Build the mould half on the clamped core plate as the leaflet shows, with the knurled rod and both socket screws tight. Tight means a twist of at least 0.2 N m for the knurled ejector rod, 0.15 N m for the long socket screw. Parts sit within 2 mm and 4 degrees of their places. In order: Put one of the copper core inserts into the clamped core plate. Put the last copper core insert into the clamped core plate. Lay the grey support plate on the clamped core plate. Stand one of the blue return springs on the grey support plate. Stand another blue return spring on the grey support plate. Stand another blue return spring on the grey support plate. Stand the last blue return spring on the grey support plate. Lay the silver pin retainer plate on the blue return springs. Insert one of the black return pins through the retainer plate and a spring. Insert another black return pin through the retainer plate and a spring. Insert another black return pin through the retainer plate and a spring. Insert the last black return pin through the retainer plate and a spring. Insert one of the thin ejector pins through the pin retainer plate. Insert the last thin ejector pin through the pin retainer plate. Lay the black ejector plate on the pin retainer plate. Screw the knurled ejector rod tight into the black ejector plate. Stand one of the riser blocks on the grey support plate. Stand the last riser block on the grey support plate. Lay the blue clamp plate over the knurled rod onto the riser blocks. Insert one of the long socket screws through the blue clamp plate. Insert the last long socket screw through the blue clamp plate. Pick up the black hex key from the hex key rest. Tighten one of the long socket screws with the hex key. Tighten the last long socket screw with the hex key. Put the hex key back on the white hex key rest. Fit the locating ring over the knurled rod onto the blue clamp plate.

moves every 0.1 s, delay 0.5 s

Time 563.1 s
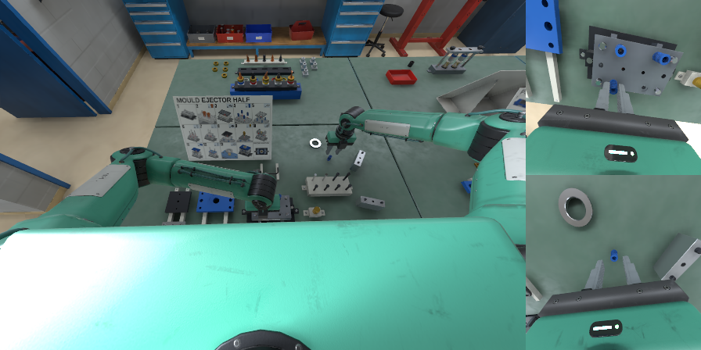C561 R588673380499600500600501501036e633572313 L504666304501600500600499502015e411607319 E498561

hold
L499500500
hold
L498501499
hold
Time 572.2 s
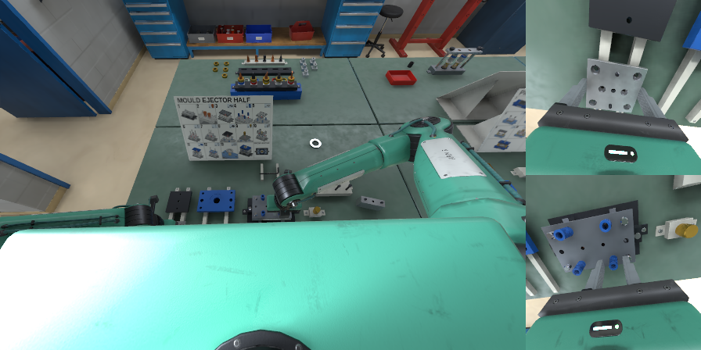C561 R521666305500600501600500501036e607588327 L411685290500600500600500500094e344573259 E498561

R545493531e547471482 L549475513
R551499536e548472476 L559482517
R552501537e544475473 L561486518500501501500
R551501537500501500500 L561487517
R546500533 L560488516
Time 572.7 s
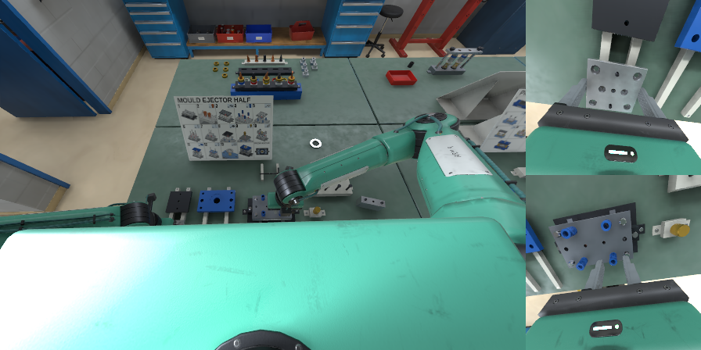C561 R523660306500600501600500501036e610584327 L413679290500600500600500501094e344570258 E498561

R540500527 L560488516
R528504519 L560487517e551522551
R515509511 L561487518501500500500e555518549
R506510503 L560488518e557515543
R501506499 L560488518e558511538
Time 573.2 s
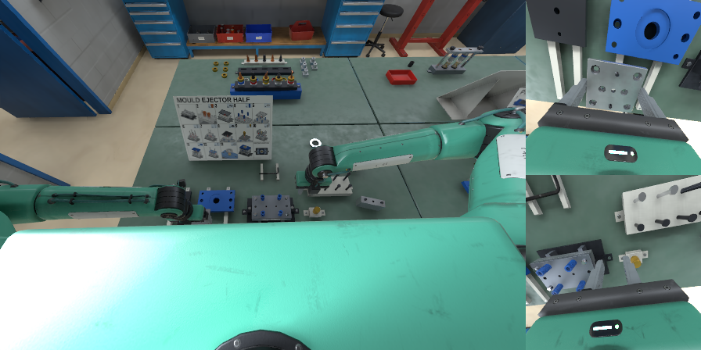C561 R548659325500600501600500501036e634570313 L443669299499600500600501500094e356585285 E498561

L559488517e559507533
R499499499500500500500 L558488516e558506527
L554488516e554503522
L547489514e547501516
R499499499 L533495510e534501509
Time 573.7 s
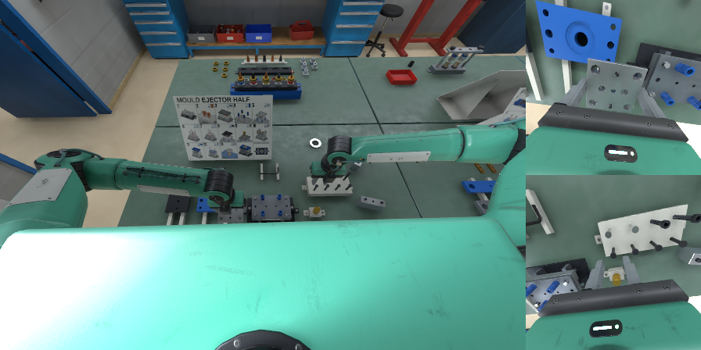C561 R561662334500600500600500500036e641567306 L477664308499600500600501501094e385597311 E498561

L516504504501500499500e518502503
L505507500
L499504499
L498500499
hold
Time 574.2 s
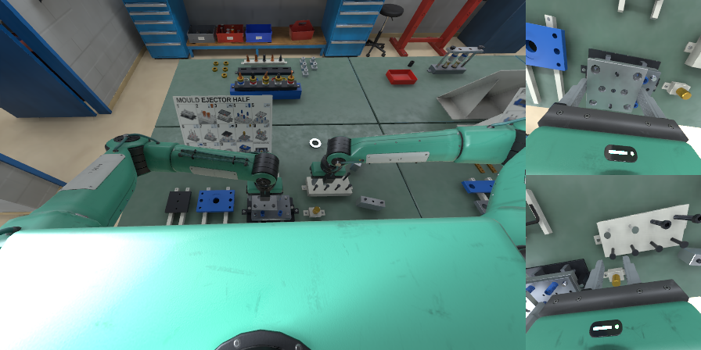C561 R561663334500600500600500500036e640568306 L507658317500600499600500501094e415600325 E498561

hold
L499498499500500501500
hold
R497499498
hold
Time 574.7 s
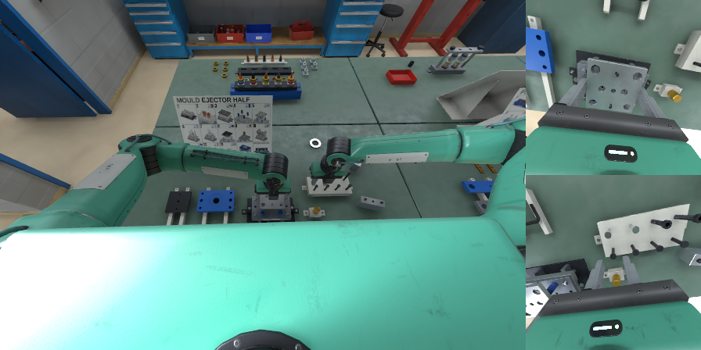C561 R561663334500600500600500501036e640568306 L512661318500600500600500501094e419601325 E498561

hold
hold
L499498498
L499498496500499499500
L499498494
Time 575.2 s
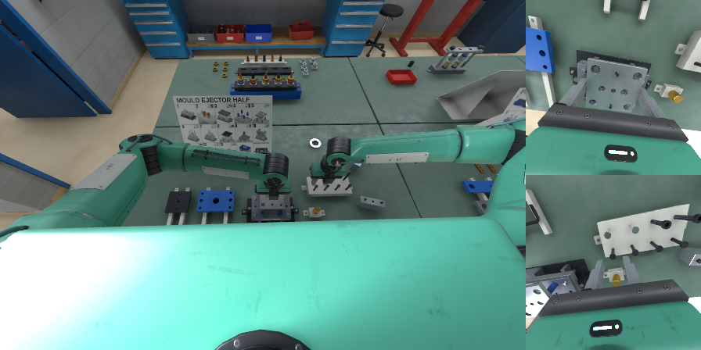C561 R561663334500600500600500500036e640568306 L512661318499600500600501501094e420601326 E498561

L499498493
L499498493
L499498493500500499500
L499498493
L498498493499500499500
L498498493
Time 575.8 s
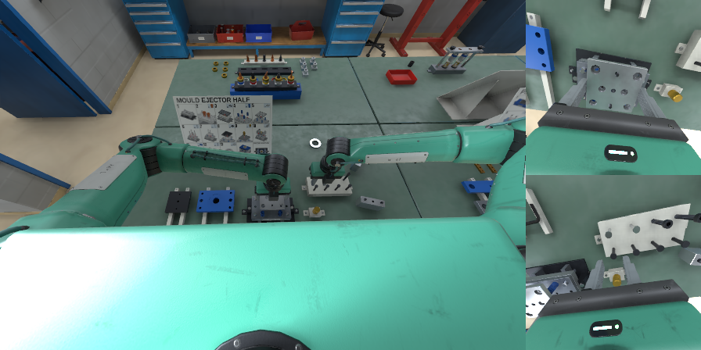C561 R561663334500600500600500500036e640568306 L512661317500600500600500502094e419602325 E498561

L499498493500500499500
L499500494
L499502497
L499502499
L499501499
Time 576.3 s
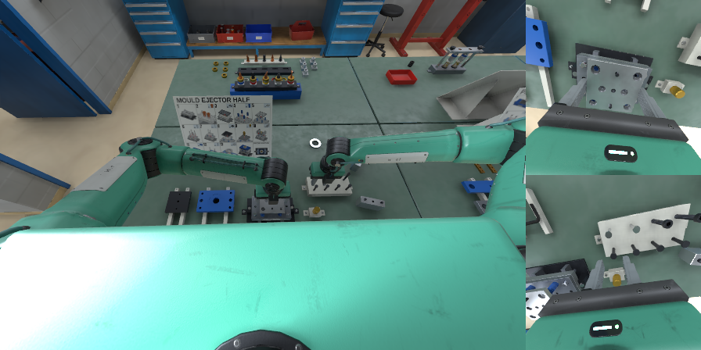C561 R561663334500600500600500500036e640568306 L512662314501600499600499502094e419603324 E498561

L499500499
hold
hold
R499506500500500499496
R499512500
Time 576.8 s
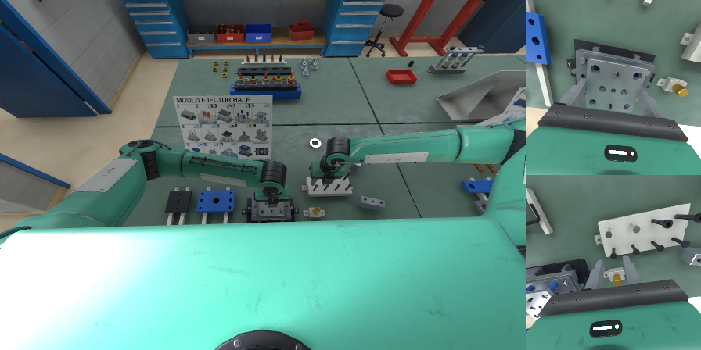C561 R561663334500600500600500500036e640568306 L512663312502600499600498502094e418605323 E498561

R499514499
R499512499
R500507499
R499502499
R499500499
hold
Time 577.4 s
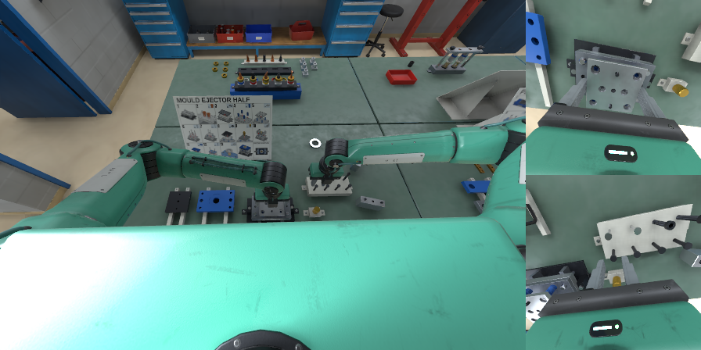C561 R561666334500600500600499500032e639570307 L512664313502600499600498502094e418605323 E498561

hold
L499498499
hold
hold
hold
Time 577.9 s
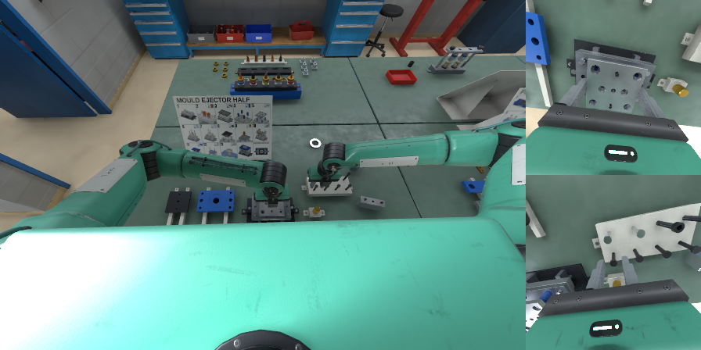C561 R561670334500600500600500500032e638572308 L512664312502600499600498502094e418605323 E498561

R499499499500500500468 L499499499500500500516
hold
hold
hold
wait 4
R499498499
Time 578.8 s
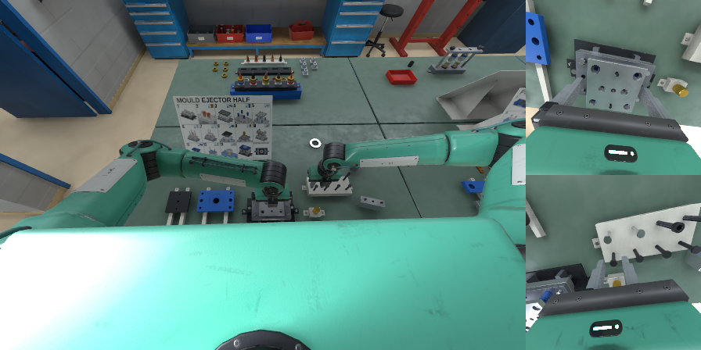C561 R561670334500600500600500500032e638572308 L512664313502600499600498502110e418605323 E498561

R499490499 L499491498
R499480499 L498480498
R499470499 L484478500
R497465498 L465484501
R480465495 L449494503
R459468491 L440504504e441486481
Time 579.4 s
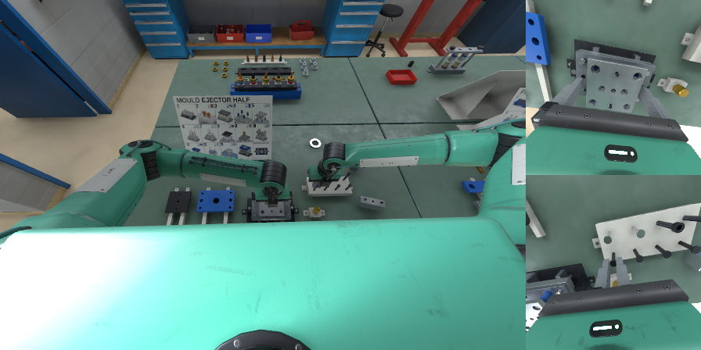C561 R561669334500600500600500500012e638572308 L512663312502600499600498502110e418605323 E498561

R445473488 L437510504e440485475
R441477487 L437511505e442485470
R441479487e452498538 L439511504e445484466
R441479486e448497536 L439511504e448481463
R442479486e446499531 L439511503e453479461
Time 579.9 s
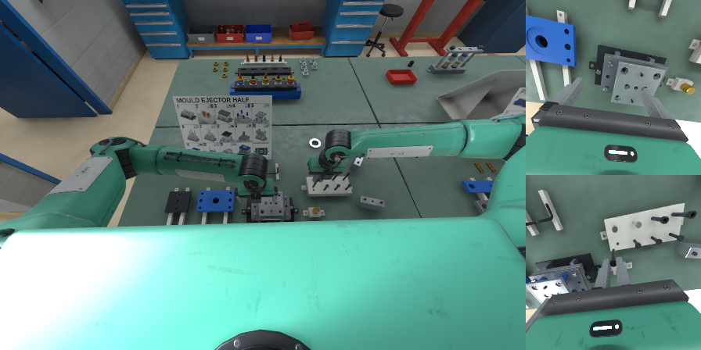C561 R555653333500600500600500500012e639566308 L495656314502600500600498502110e404600322 E498561

R443480487e445500527 L439511504
R451488489500499501500e452501520 L439511504
R462498491 L439511505500499501500
R479507494 L441510505
R494512497 L443510505
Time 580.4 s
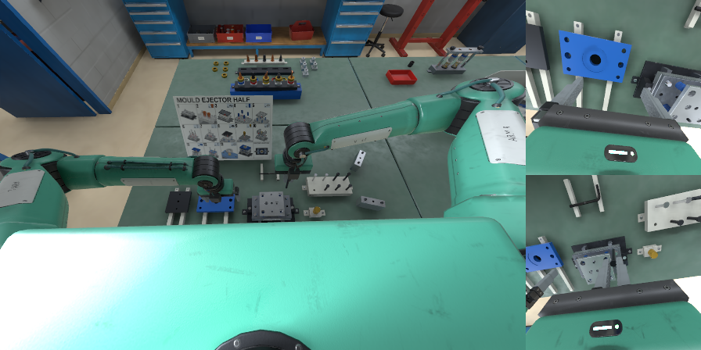C561 R520640326501600500600499500012e610564331 L458663318502600500600498501110e368588300 E498561

R501511498 L450509504
R502505499 L459508503
L472510502
L487512500
L497509500
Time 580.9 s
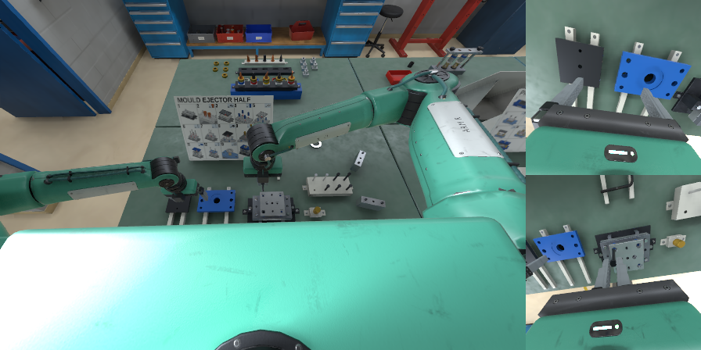C561 R503639323501600500600499501012e594566338 L428669321501600500600499502110e353579282 E498561

L501504500
hold
hold
L501499498
hold
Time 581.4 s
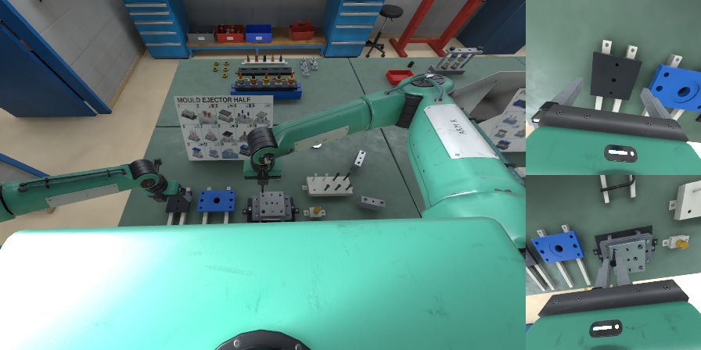C561 R503641323500600500600500501012e593568338 L411675322501600500600499502110e347574271 E498561

hold
hold
hold
R503500499
hold
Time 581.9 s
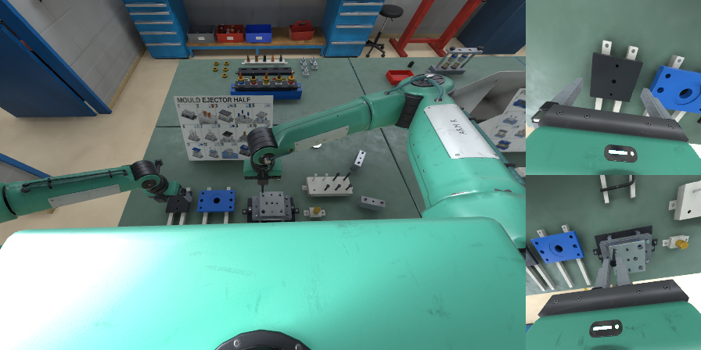C561 R503641323500600500600500501012e593568338 L411676322501600500600499502110e348575271 E498561

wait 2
R501500498
R501501496
R501502494
R501502493
R501503495
R501504498
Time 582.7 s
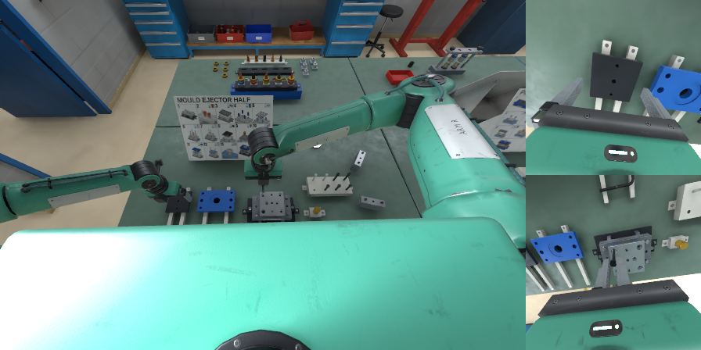C561 R504641323500600500600500501012e594568338 L411676322501600500600499502110e348575271 E498561

R501504499
R501503499
R501503499
R501503499
R501502499
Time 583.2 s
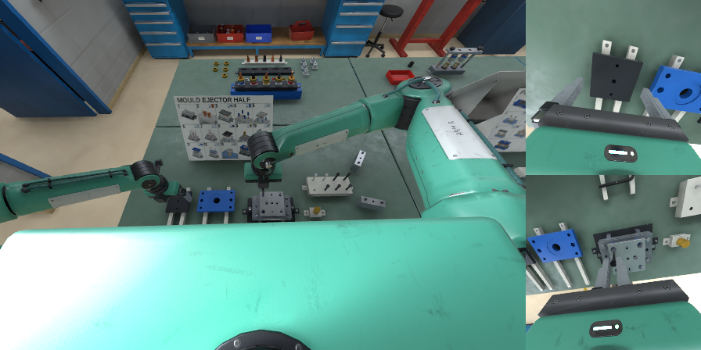C561 R504643321500600500600500501012e593569338 L411676322501600500600499502110e348575271 E498561

R501502499
R501503499
R501505499
R501505499
R501505499
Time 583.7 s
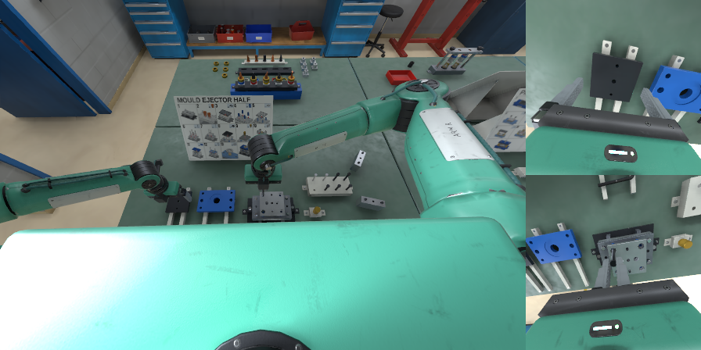C561 R504645321500600500600500501012e593571337 L411676322501600500600499502110e348575271 E498561

R501505499
R501505499500500500500
R501505499
R501505499
R501505499
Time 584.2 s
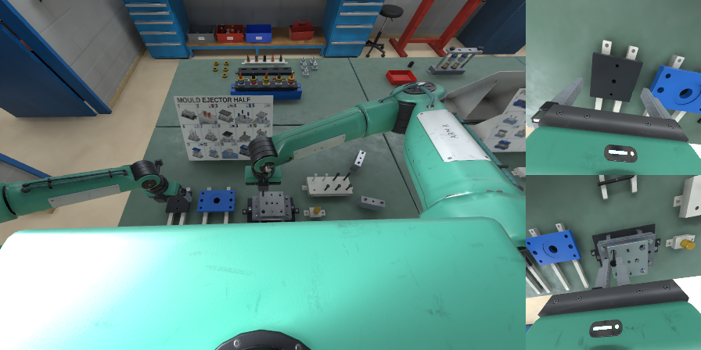C561 R504648321500600500600500501012e593572337 L411676322501600500600499502110e348575271 E498561

R501504499
R501504499
R501505499
R501505499
R501505499
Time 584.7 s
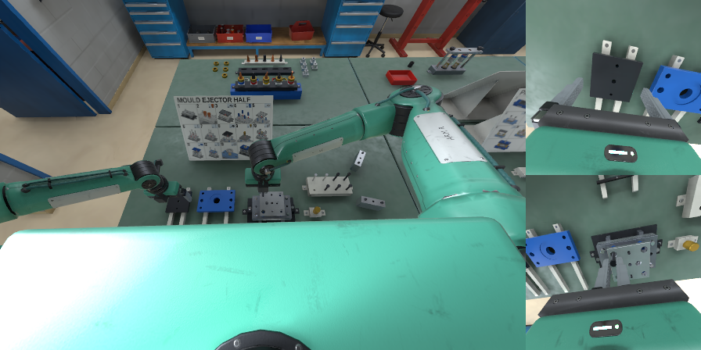C561 R504651321500600500600500501012e592574337 L411676322501600500600499502110e348575271 E498561

R501505499
R501505499
R501505499
R501505499
R502505499
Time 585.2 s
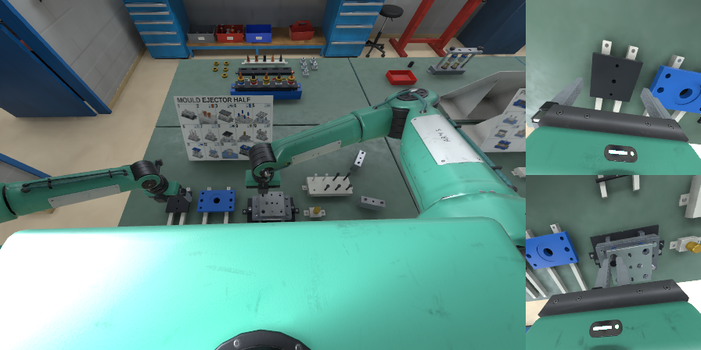C561 R504654321500600500600500501012e592576336 L411676322501600500600499502110e348575271 E498561

R502505499
R501504499
R501504499
R501504499
hold
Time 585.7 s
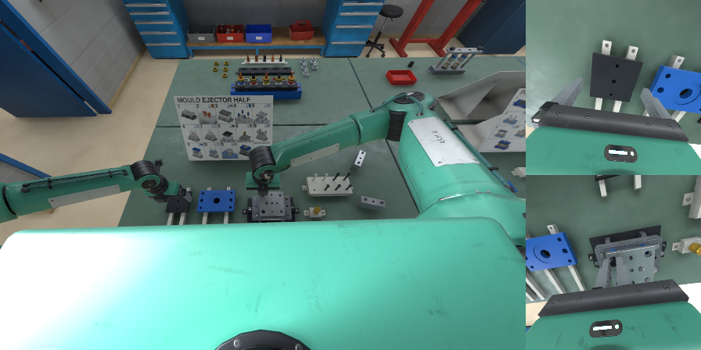C561 R504657321500600500600500501012e592578336 L411676322501600500600499502110e348575271 E498561

hold
hold
R501499499500500500520
hold
hold
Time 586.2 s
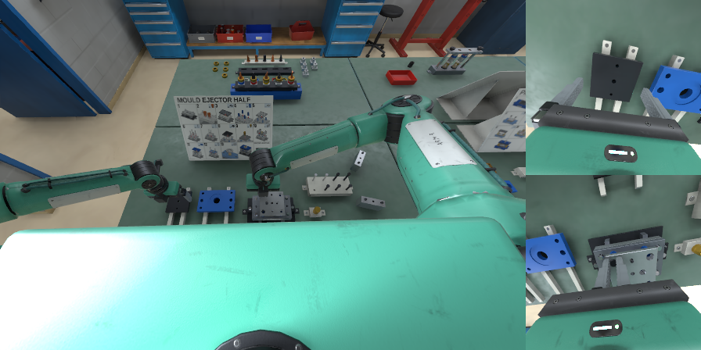C561 R504660321500600500600500501012e592579336 L411676322501600500600499502110e348575271 E498561

hold
R501492499
R501479499
R515477502
R539488507
R557500510
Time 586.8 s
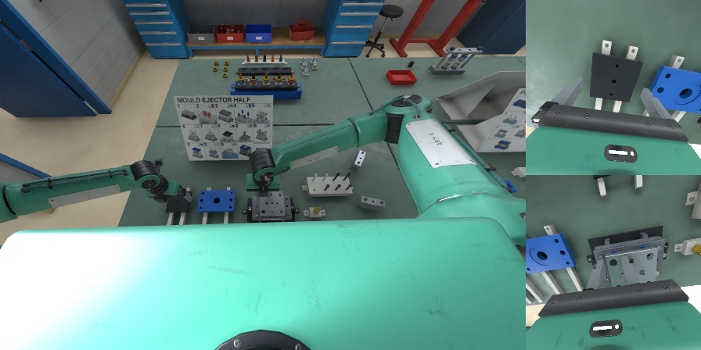C561 R504660321500600500600500501032e592579336 L411676322501600500600499502110e348575271 E498561

R564507511
R566510512e558488470
R566511512e555488466
R564511512e551489463
R565511512500501500500e547490460
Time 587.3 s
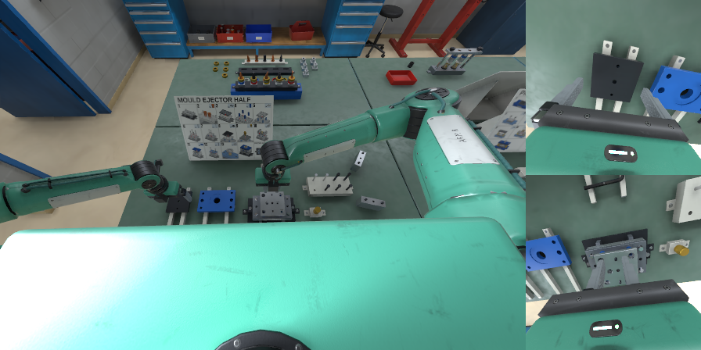C561 R515653323500600500600500501032e601574334 L411676322501600500600499502110e348575271 E498561

R560510511e538491463
R552508509
R540507507
R526504505
R515502503
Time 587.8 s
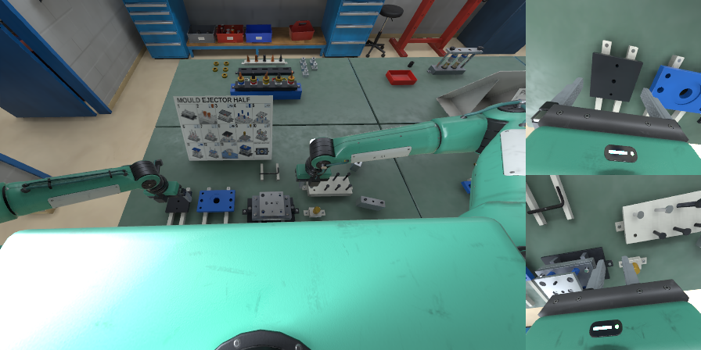C561 R550659330500600499600500501032e631568316 L411676322501600500600499502110e347575271 E498561

R508501501
hold
R501499499
hold
hold
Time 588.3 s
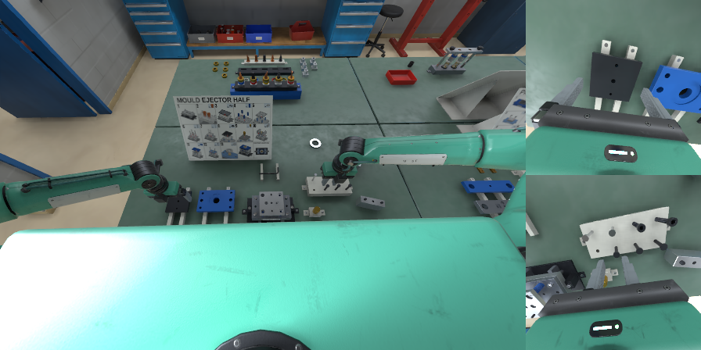C561 R572663334499600499600501500032e646564300 L410676322500600500600500502110e347575271 E498561

hold
hold
hold
R499500499
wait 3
R500506499501500500500
R500512499
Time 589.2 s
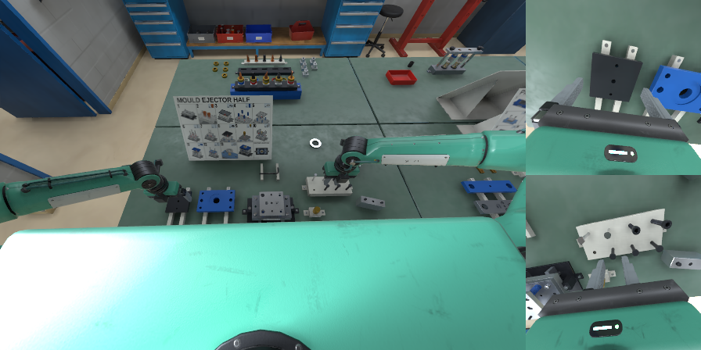C561 R574663334500600499600500500032e647564298 L411676322500600500600500502110e347575271 E498561

R500514499
R501512500
R501507499
R500502499
hold
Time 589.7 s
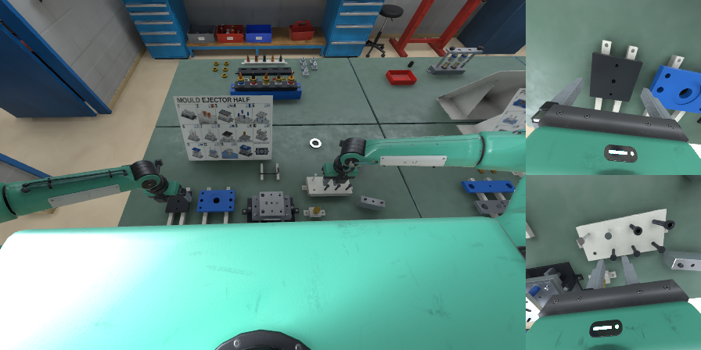C561 R573665334500600500600500501032e647565299 L411676322500600500600500502110e347575271 E498561

R500500499
hold
hold
R500499499500500500468
hold
hold
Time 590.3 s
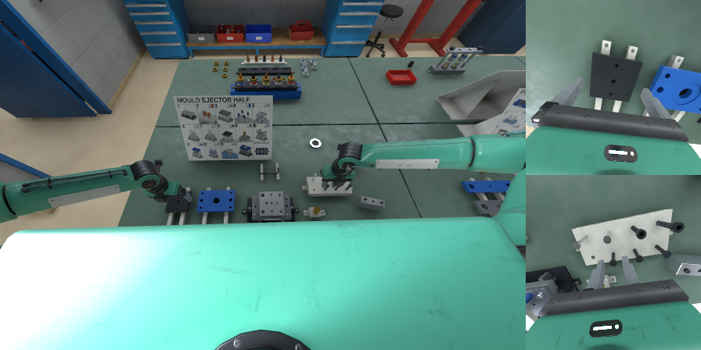C561 R573670335500600500600500500032e646568300 L411676322500600500600500502110e347575271 E498561

hold
R500498499
R500490499
R500480499
R499471498e504486497
R495469496e504485498
R478472487e493492510
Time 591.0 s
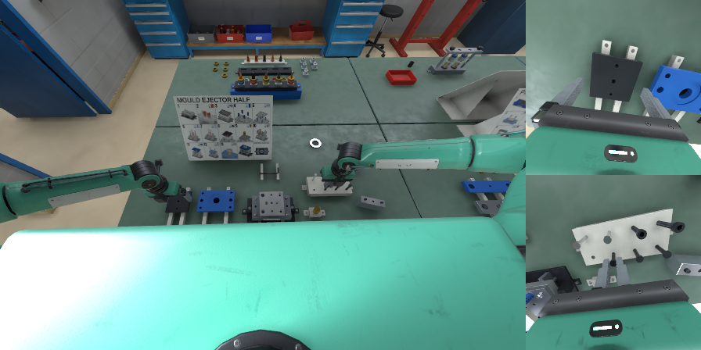C561 R573670335500600500600500500012e646568300 L411676322500600500600500502110e347575271 E498561

R459478477
R450480472
R449481472
R449481472
R449481471e458504538
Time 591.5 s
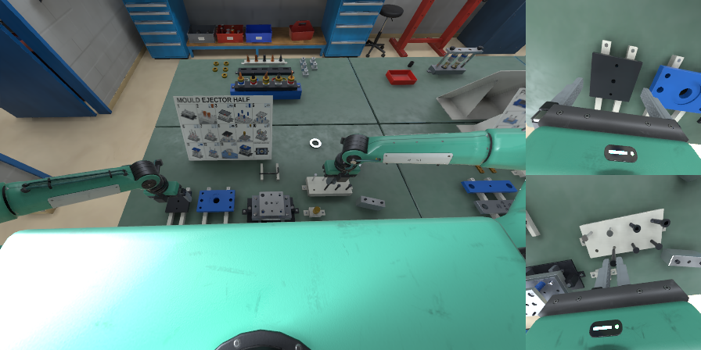C561 R572659334500600500600500500012e648562298 L411676322500600500600500502110e347575271 E498561

R451481471e453503537
R453482473e451503534
R459484476
R468488480
R481498487500499500500
